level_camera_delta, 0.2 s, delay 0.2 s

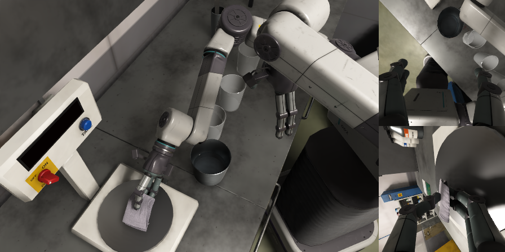R -134 770 278, -40 49 -77, 23 87 43, 3, tips 0 -9 144, 12 12 146, -12 10 146. L 182 533 424, 0 100 0, -34 0 94, 126, tips 0 75 145, 12 -74 147, -12 -74 147. Camera 854, 0 82 57, 100 0 0

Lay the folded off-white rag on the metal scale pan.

R503511527513500494497t500506498i500493497m500493497 L500500500500500500500
